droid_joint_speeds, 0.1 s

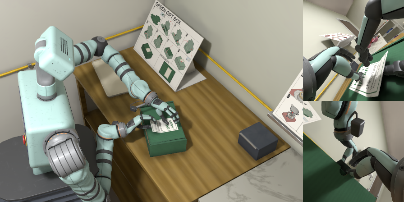R joints 20 4 -61 106 -58 -90 101, 435 16 97, 89 -13 -44, 43 -7 90, 17, tips 13 25 103, 18 55 105, 4 54 105. L joints 69 53 -79 109 -20 -16 103, 510 -6 106, 34 -54 -77, -41 65 -64, 48, tips 13 -12 104, 17 -72 105, 4 -72 105. Torso joints 229. Base. Camera 66 -1131 1372, 22 69 -69, 95 -32 -2

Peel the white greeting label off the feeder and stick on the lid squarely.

[0.00, 0.00, 0.00, 0.01, 0.00, 0.00, -0.01, 0.68, 0.002, -0.013, 0.003, 0.000, 0.000, 0.000, 0.000, 0.000, 0.000, 0.00, 0.00, 0.00, 0.00, 0.00, 0.00, 0.00, 0.11, 0.004, -0.014, 0.000, 0.000, 0.000, 0.000, 0.000, 0.000, 0.000, 0.000, 0.000, 0.000, 0.00]
